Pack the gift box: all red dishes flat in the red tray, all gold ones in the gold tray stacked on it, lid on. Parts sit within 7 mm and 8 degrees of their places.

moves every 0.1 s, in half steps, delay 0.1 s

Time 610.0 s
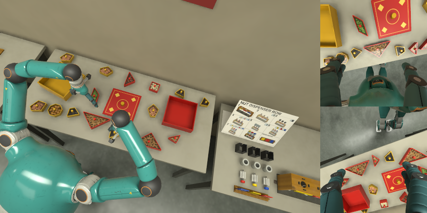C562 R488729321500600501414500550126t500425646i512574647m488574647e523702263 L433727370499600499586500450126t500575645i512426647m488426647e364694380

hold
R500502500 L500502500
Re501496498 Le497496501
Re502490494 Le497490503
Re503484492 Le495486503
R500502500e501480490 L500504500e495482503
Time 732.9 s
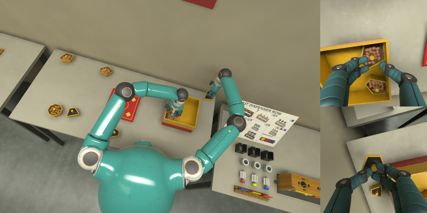C562 R624756410500600500454500411000t500490644i512513647m488501643e630701336 L559760374498600501409498541025t500522646i512479647m488480646e487686362

R437472487500552500500e497480497 L430486521500502500500
R429486487500560500500e496486499 L413494528500504500500m500499500
R425498486500564500500t500508497i500486494e492486504 L399502530498504499500
R423498485500564500500 L394500532
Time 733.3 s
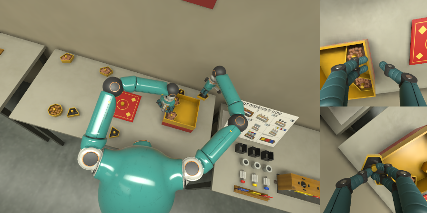C562 R612752408500600500425500433000t500490644i512513647m488501643e630698335 L544758379499600501409498542026t500522646i512479646m488479646e476683365

R423498483500564500500 L394500534500502500500
R423500483500566500500 L394500532500504500500
R429500485499562502500 L394500532e410496493
R433500486499558502500 L394500532500502500500e413498488
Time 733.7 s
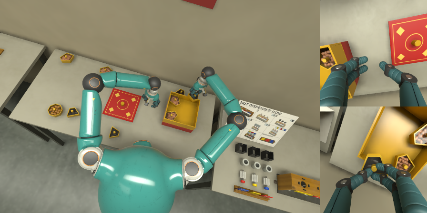C562 R595752404500600500403500475000t500489645i512513647m488501643e628696337 L521758386500600501410500545026t500522646i512479646m488479647e454682366

R447504489500546500500 L396500533500504500500e415502484
R461508491500534500500t500507497i500487495m500501501 L394502534
R476510496500522500500 L394502534499502502500
R488508498500510500500 L396500533499502502500
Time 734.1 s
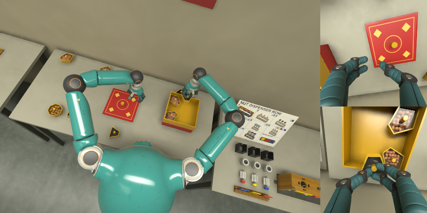C562 R584753402500600500400500507001t500489645i512513647m488502643e624695339 L495758394500600500411500546026t500522646i512479646m488479647e430683362

R496508499499504502500t500506497 L397500531500504500500
L401500531
R502500501500500500500 L415498527499502502500
L436500521499502502500
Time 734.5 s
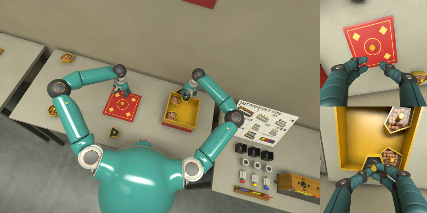C562 R584754402499600500400499509001t500489645i512512647m488502644e624695339 L476758400501600500412501548026t500522646i512479646m488479647e418686357

L462502513
L481500506
hold
hold
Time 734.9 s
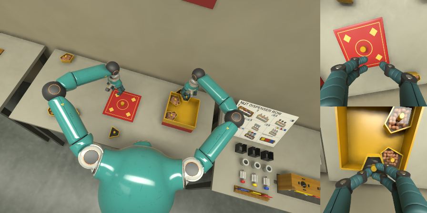C562 R584754402500600500400500509001t500489645i512512647m488502644e624695339 L469758403500600500413500549026t500522646i512479646m488479647e413687355

L500500500
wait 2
R501500496499510504500
R504504493497516508500
R504514493498512506500t500508497i500487494m500499499
